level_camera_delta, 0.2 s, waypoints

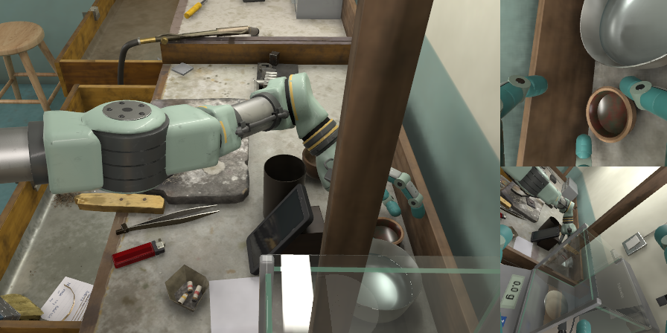R -56 231 -5, 27 14 95, 93 -29 -22, 142, tips 0 -82 147, 71 41 147, -71 41 147. L 216 537 493, 64 57 -51, -76 41 -51, 80, tips 0 48 146, 42 -24 147, -42 -24 147. Camera 1370, 0 66 75, 100 0 0

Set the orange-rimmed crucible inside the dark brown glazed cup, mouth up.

R500500500500500500500 L500511499500500500501t500500500i500499500m499500500
